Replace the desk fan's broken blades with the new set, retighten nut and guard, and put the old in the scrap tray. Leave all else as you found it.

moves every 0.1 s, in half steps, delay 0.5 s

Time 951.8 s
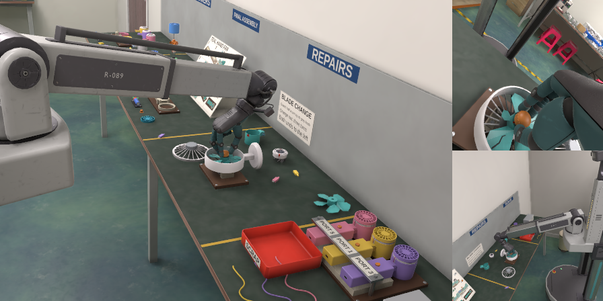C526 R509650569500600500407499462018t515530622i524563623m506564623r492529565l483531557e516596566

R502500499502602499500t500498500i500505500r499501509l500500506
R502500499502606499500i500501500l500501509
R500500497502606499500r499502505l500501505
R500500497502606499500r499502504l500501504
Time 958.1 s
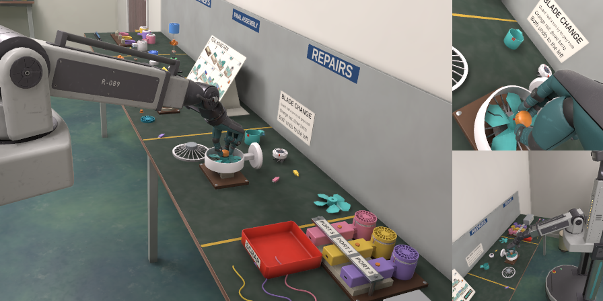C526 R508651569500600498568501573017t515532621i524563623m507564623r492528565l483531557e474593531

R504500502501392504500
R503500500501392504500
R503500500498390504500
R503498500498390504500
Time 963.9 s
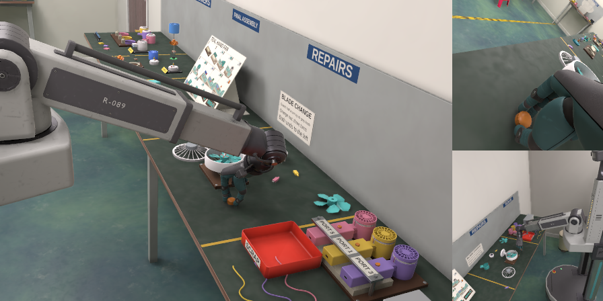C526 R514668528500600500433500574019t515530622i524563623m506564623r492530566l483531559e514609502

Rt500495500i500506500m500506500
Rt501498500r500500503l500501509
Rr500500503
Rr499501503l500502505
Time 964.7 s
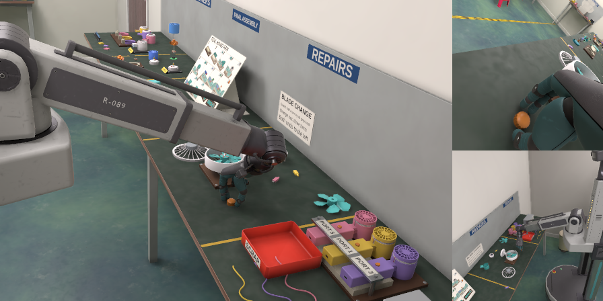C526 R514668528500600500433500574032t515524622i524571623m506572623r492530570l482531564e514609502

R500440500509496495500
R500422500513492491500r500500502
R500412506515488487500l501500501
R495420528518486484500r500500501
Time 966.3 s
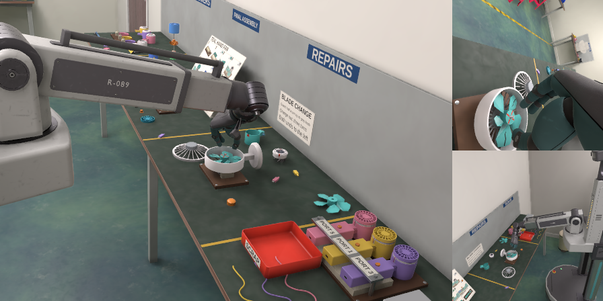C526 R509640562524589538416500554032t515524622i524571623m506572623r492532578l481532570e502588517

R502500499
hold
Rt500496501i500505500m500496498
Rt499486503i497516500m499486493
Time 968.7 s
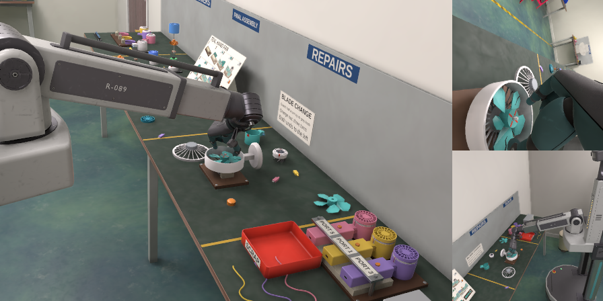C526 R508649569525588541415500553032t515512622i515583623m507536587r492532578l481532570e501596523

R503506500t500496500i500499500m499500500r499500500l501500500
Rt500499500i500499500
R500502500t500504500i500501500
Rt500504499i500496499r500500499
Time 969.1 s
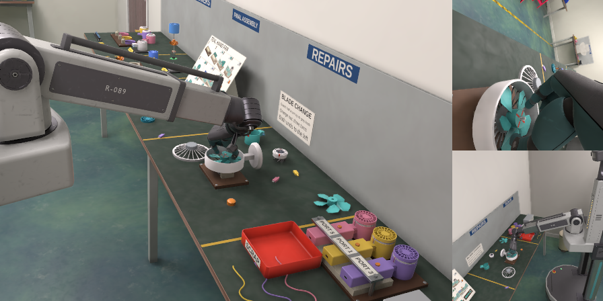C526 R508653569525588541415500553023t515518622i515576623m507536587r492532578l481532570e502599523

Rt501507498i501493499m501499496r501499496l501500497
Rt500502500i499499500m501500500r501500500l501500501
Rt500503501i499501501r500500501
Ri499501501m500501502
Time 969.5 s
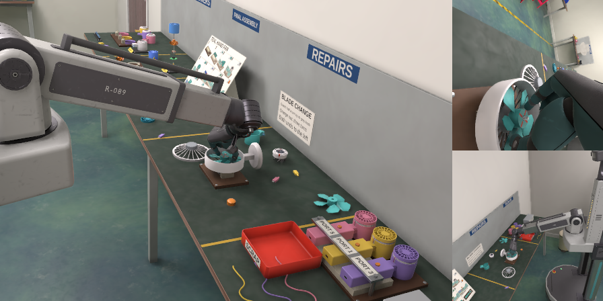C526 R508654569525588541415500553022t515517622i515573623m506536587r491532578l482532570e502601524

Rt500504500i500497500
Rt500505500i501493500
Rt500506500i501493499
Ri500498500
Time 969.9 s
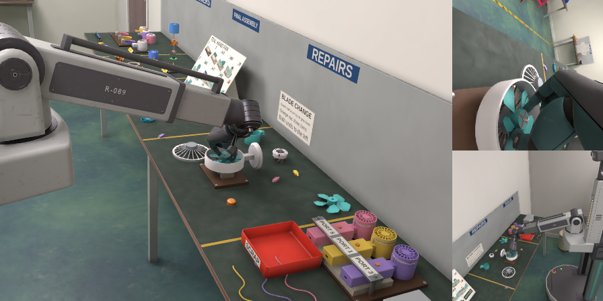C526 R508654569525588540415500553014t515523621i515569623m507536585r492531577l482532569e502601524

Rt500504498i500495499r500500499
Rt501510496i501489498m500498496r500499496l501500498
Rt502515494i503482496l502499496
Rt501513496i502485497m500498496r500499496
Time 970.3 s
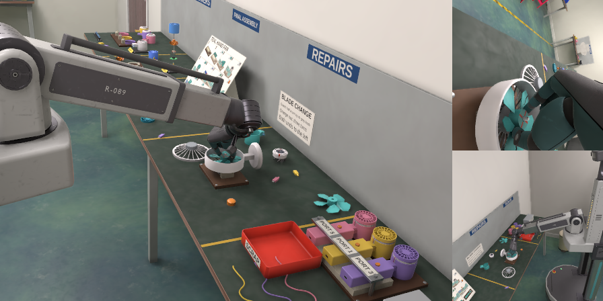C526 R508654569525588540415500553010t515527622i515566623m507537587r491532579l482532571e502601524

R502494499m500498496r500499496l502499496
R502488499t502513496i502485496m500498496r500499496l501499496
R502480499t502516495i502483496m500499496r500499496l501499496
R502474499m500499496r500499496l501499496
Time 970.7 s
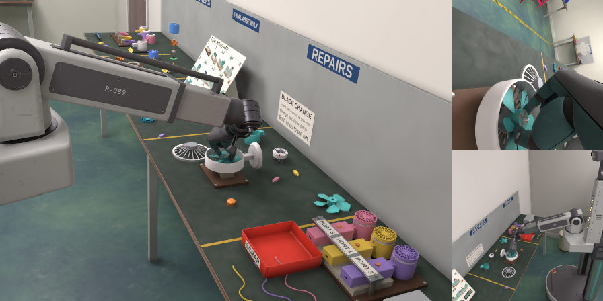C526 R508654569525588541415500553007t515528621i515565623m507536585r491531577l482532570e502601524

R502470499t502511497i502489498m500499496r500499496l501500497
R503464497t501509497i501491498m500499496r500499496l501500497
R505454493500502500500t502507498i501495499m500499496r500499496
R510448487500504500500t501508498r500499496l500501499
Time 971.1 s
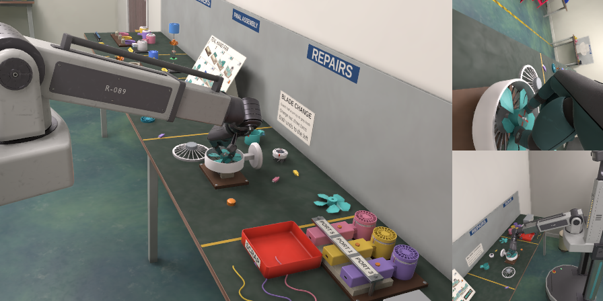C526 R508652569525588540415500553005t515528621i515564623m507533580r492530573l483530564e502600524

R523460456500512500500m500500497r500500497
R540476424501520502500
R547490407501524502500r500501498
R549496403500524500500t501510497i501493498r500501498l501501500
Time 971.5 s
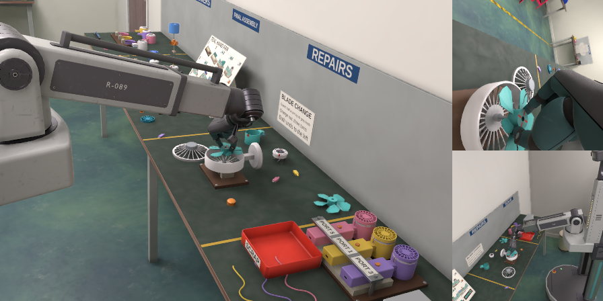C526 R508645568525588540415500553006t515527622i516563622m507532575r492529569l484530560e501594523

R550500402499526498500t501512497i501491498m500500499r500500497l501501499
R550502402499530498500t501513496i501489497m500500498r500500497
R549502403499532498500t501514496i501487497
R549502403499532498500t501516495i502485496
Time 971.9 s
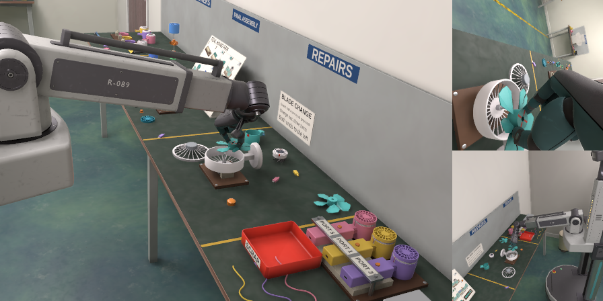C526 R514637556529588538421499562006t516527622i516564622m507532572r492529567l483530559e502587514

R549502403499532498500
R549502403500532500500t502516495r499500498
R550502402500532500500
R551502403497532500500
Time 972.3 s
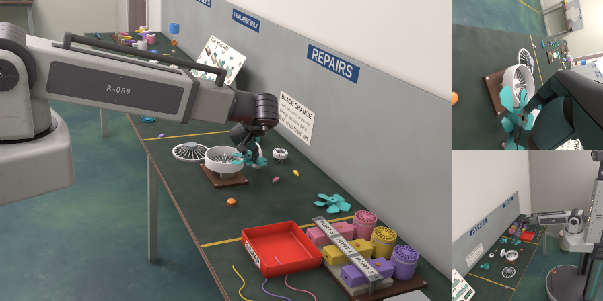C526 R525637535537588531436500577005t516528622i515564622m507532571r492529565l483531557e504586495

R550502405497534500500
R550500405499532498500
R550500405499532498500
R551502403499532498500
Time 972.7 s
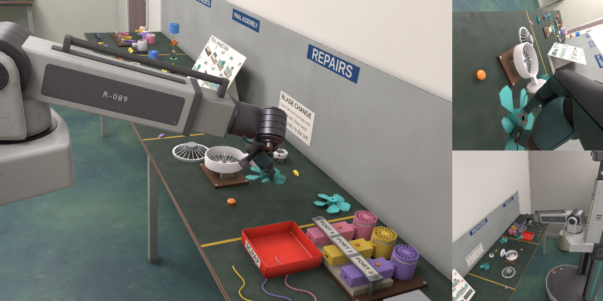C526 R535637513543587523455499589005t515528622i516564622m507532570r492529565l483531557e506586477

R551502403497530500500
R551502403497528500500
R550506405499526498500
R550512407499524498500
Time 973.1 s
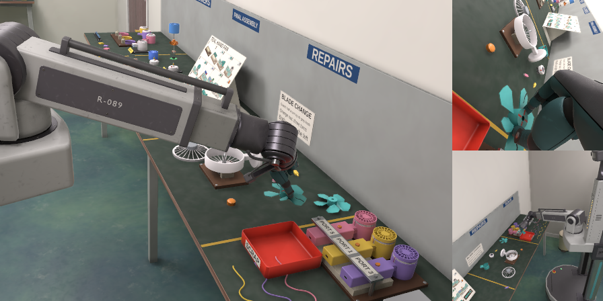C526 R546637492547587512478499598005t516528622i516563622m507532570r492529565l483531557e508586461

R540536424497518500500
R530558446497512500500
R518562472
R506554492500502500500
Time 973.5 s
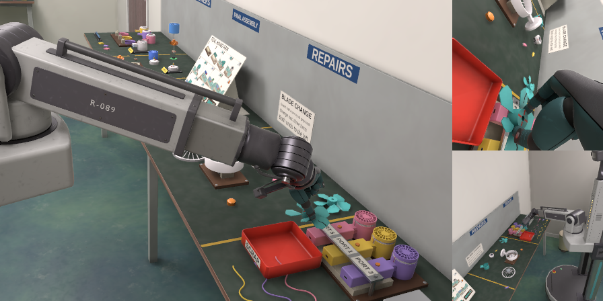C526 R557637470549587501499499600005t516528622i516563622m507532570r492529565l483531557e512586447

R501532502
R500512503t501511497i501490498m500500499r500500498
Rt501507498i501495499
Rm500500501r500500499l500500501
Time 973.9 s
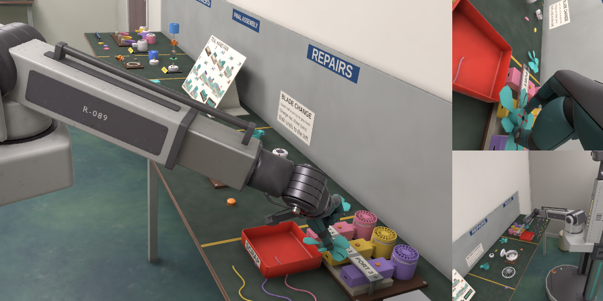C526 R565646455548587495511500599005t516528622i516563622m507532570r492529565l483531557e517593435

Rl500500502
Ri501493499m500500502
R500500503
R501500504
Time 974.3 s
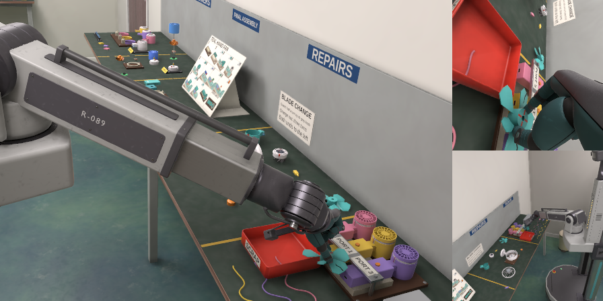C526 R565652455549587495511499599005t516528622i515564622m507532570r492529564l483531557e518599434

hold
hold
hold
R488500513
R471502528
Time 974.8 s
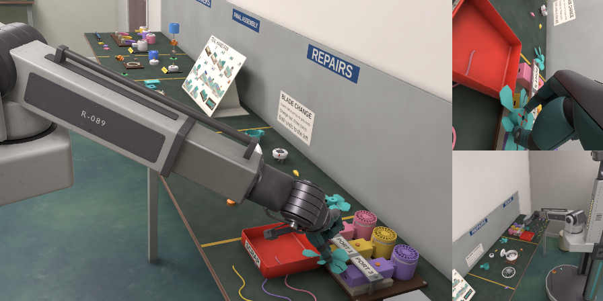C526 R565652455549587495511499599006t516528622i516565623m507532572r492529565l483531558e518599434

R454504545
R442506558
R431506567
R428510567
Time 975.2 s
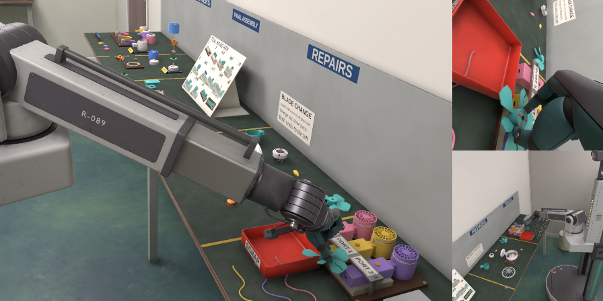C526 R565652455549587495511499599006t516528622i516564623m507532572r492529565l483531558e518599435

R442528555
R463546537t501508498i501493499m500500501
R483550517l501500501
R497542505i500494499
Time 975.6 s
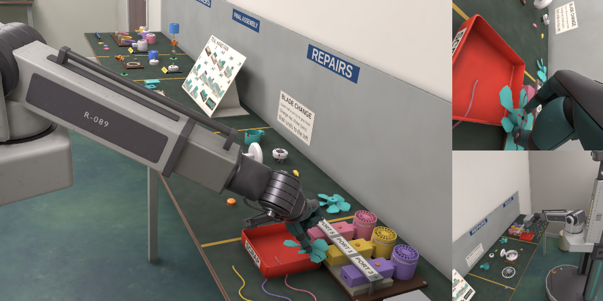C526 R554653466549587495512500599006t516528622i516564623m507532572r492529565l483531558e508599442

R501530502
R501518502
R500508500
Rl501500502
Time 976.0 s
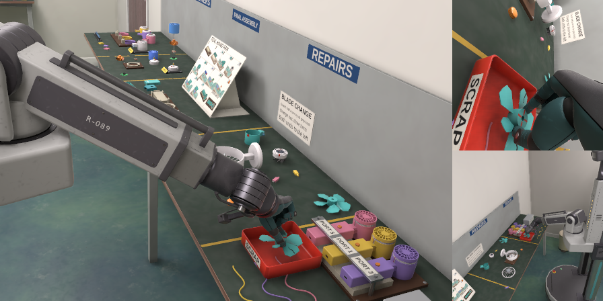C526 R542660476549587495512500599006t516528622i516564623m507532572r492529565l483531558e496603452

hold
hold
Rt500504499i500497499r500500499l500500501
Rt501500500i500499500r500500499l500500499
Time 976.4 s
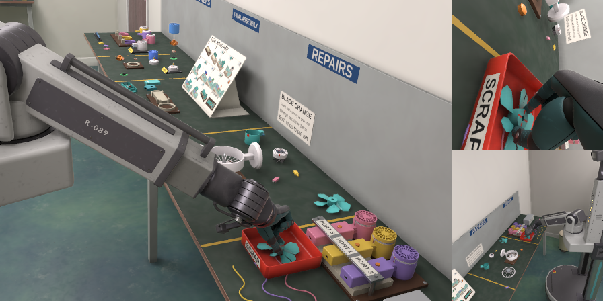C526 R542665476549587495512499599006t516527622i515564622m507532573r492529565l483531558e496609452

Rt500499500i500501500
Rt500499500
Rt500499500
Rt500499500i500501500l500500501
Rt500495500i500504500m500500501r500500501
Rt499495500i499507500m500501503r499501507l500500505
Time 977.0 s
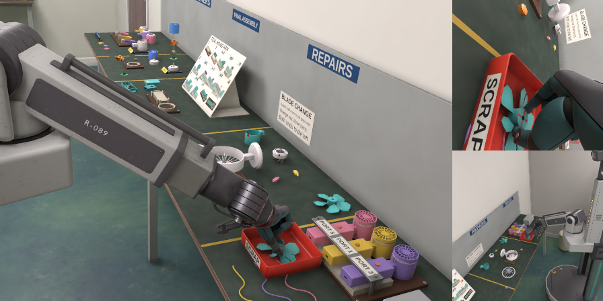C526 R542666476549587495511499599006t516527622i515565623m507532573r492529565l482531558e496609452

Rt499496500i500506500m500500507r499501506l501499507
Rt499499500m500502510l500500506
Rm500502506r500501503l501500506
Rt500501500m499503505r500501503
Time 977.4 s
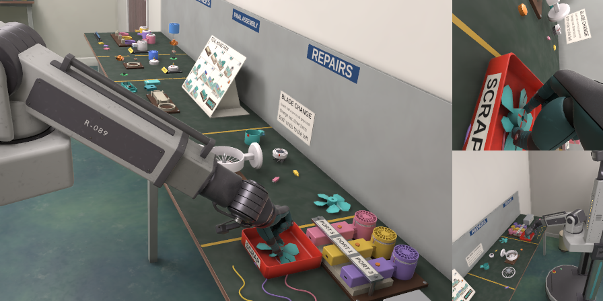C526 R542666476549587495511499599009t516525622i515566623m507532573r492529565l482531557e496609452

R501492502m499501503r500501503l501500504
R501478502m500501503r500501503
R501458502m500501503r500501503l500501502
R503436500500498500500l500501502
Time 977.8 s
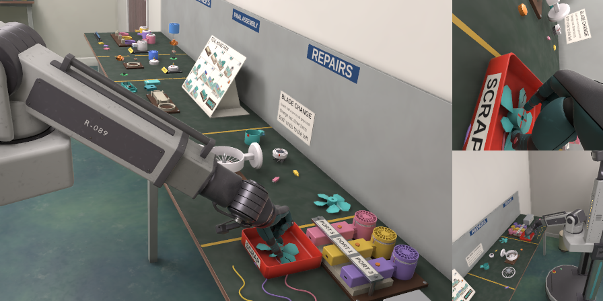C526 R542666476549587495511499599016t515521622i515572623m507533579r492530571l482530563e496609452

R508420506499492498500
R514408517499486498500l500501502
R528418536500482500500
R549444561502478499500
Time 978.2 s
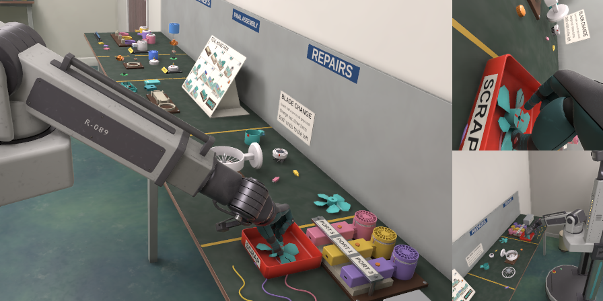C526 R542663476549587495511499599017t515522622i515573623m506535585r492531575l483530567e496607452

R562472578502476499500l500501501
R569490586500476497500
R567500587502476496500
R567502587503474497500
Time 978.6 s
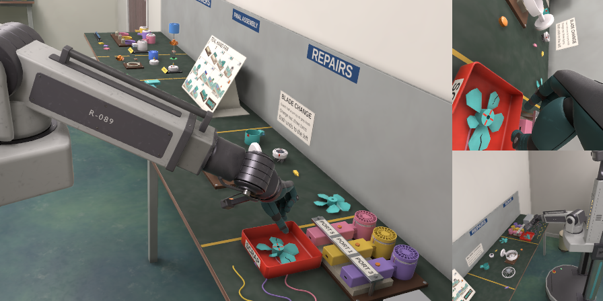C526 R543647478549587497506500600018t515522622i515573623m506536586r492532578l482531569e497593453

R568502589502474499500
R568502589502474499500
R567502587503476497500
R567502587502476496500
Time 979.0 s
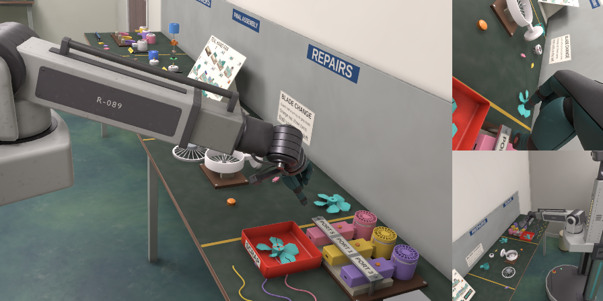C526 R555638493550587505489500599018t515522622i515573623m506536586r492532578l482532570e513588462

R564514584500476497500
R561534580502478499500
R545554559502482499500
R523572530502486499500
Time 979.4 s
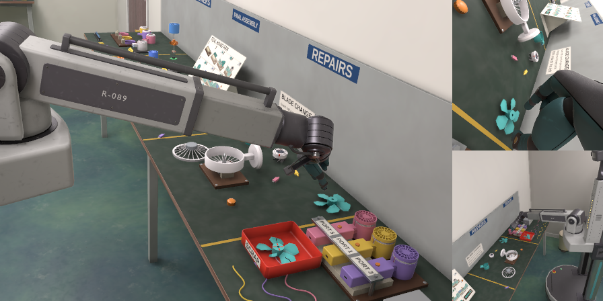C526 R569638512549586515470500595018t515522622i515573623m506536586r492532578l482532570e533589476

R507570508502490499500
R502556499
R502534499
R500516500
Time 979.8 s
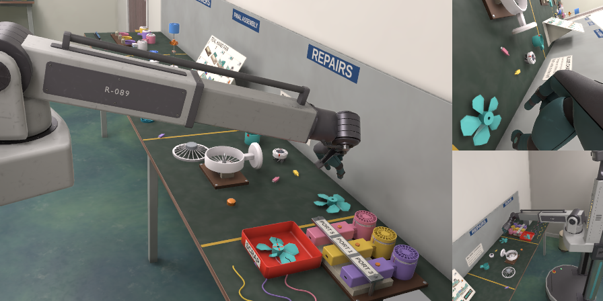C526 R583642531547585524454500589018t515522622i515573623m506536586r492532578l482532570e552593491

hold
R500498500
hold
hold
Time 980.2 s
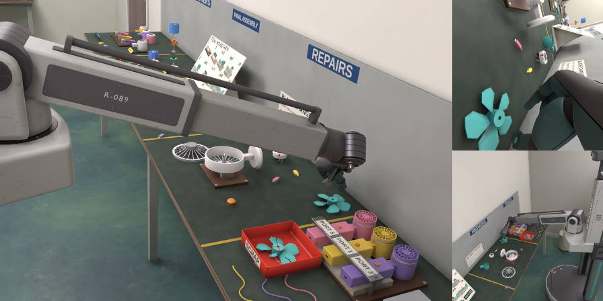C526 R586656535545585528447500585018t515522622i515573623m506536586r492532578l482532570e558606494

hold
hold
R499500498
hold
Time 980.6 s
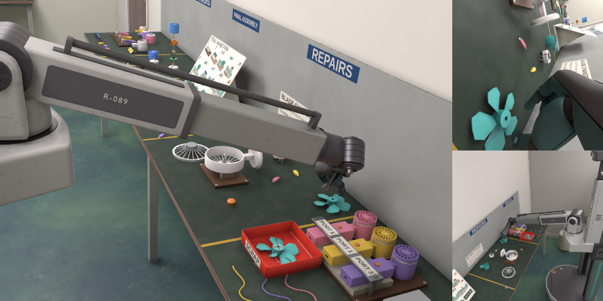C526 R586658535545585528447500585018t515522622i515573623m506536586r492532578l482532570e558607494

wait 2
R504514502
R507526505
R507534505
R504536502
R503528500
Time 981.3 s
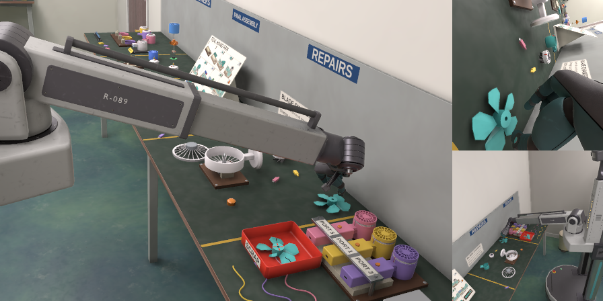C526 R586657535545585528447500585018t515522622i515573623m506536586r492532578l482532570e558607494

R500518500
hold
R500502500
hold
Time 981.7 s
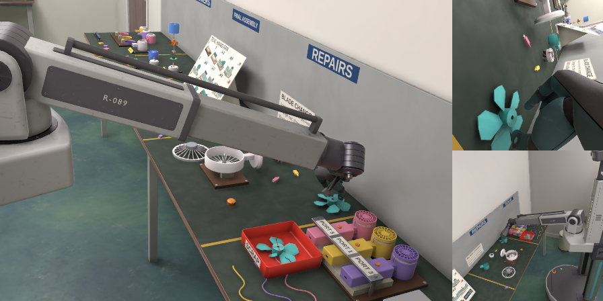C526 R587662536545585528447500585018t515522622i515573623m506536586r492532578l482532570e559611494

hold
Rt500503500i500498500
Rt500505500i500497500
hold
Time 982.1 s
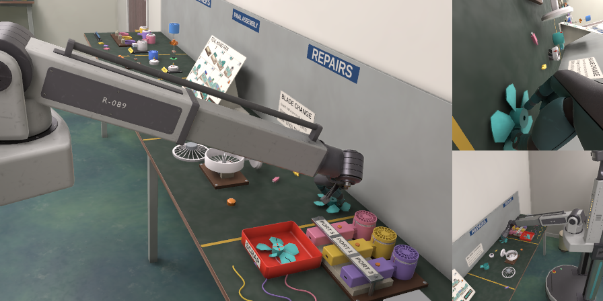C526 R587667536545585528447500585018t515522622i515573623m506536586r492532578l482532570e559615494

Rt500504500i500496500
Rt500504500
Ri500496500
Rt500504500i500495499
Rt500501500i500498500
Rt500506498i500494499m500499498r500499498l501500499
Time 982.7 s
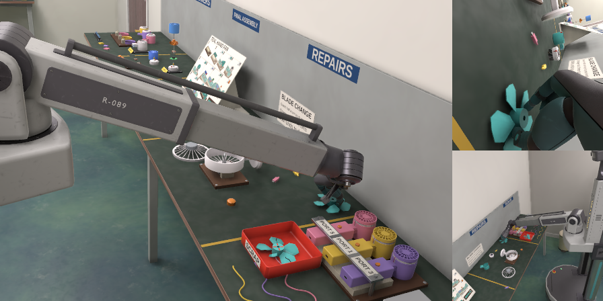C526 R587667536545585528447500585012t515526622i516571623m506536587r492532578l482532570e559615494

Rt501510496i501491498m500498496r500499496l501499496
R501496502i502490498m500498496l502499496
R501486502t501511497i502489498m500498496r500499496l502499496
R500472500m500498496r500499496l501499496
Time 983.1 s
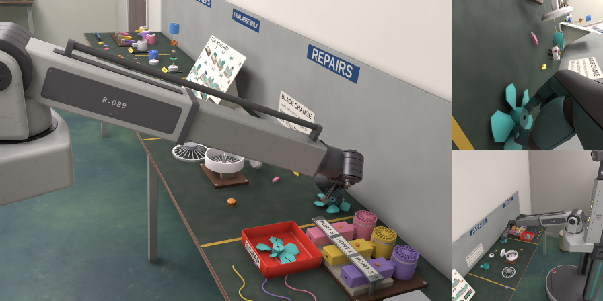C526 R587667536545585528447500585008t515529622i515567623m506536587r492532578l482532570e559615494

R500456500t501511497m500499496r500499496l501499496
R500436500500498500500t501512497i501489498m500499496r500499496l501499496
R501418502500494500500t501512496m501499496r500499496l501500496
R487412506498492501500i501488498m501499496r500499496
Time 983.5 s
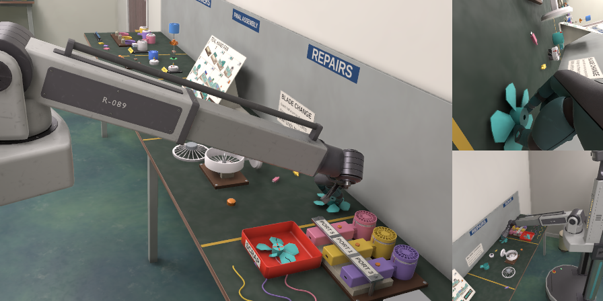C526 R587666536545585528447500585005t515530621i516566622m506535583r492531575l483531566e559615494

R460420518498488501500t501513495i501487497m500499496r500499496
R433444529498484501500t501515495i502485497m500499496r500499496l500500498
R413474537498482501500t502517494i503484496m500500496r500500496
R405494542498482501500t502518494i503483496r500500496l500501499
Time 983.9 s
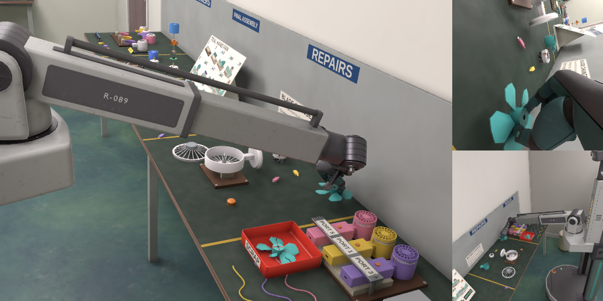C526 R587654536545585529446500584005t515530622i516566623m506533578r492530571l484530561e559607494

R402500542498482504500m500500497
R402500542498482504500i502484496m500500498r500500497
R402502542498482504500
R402502542498482504500
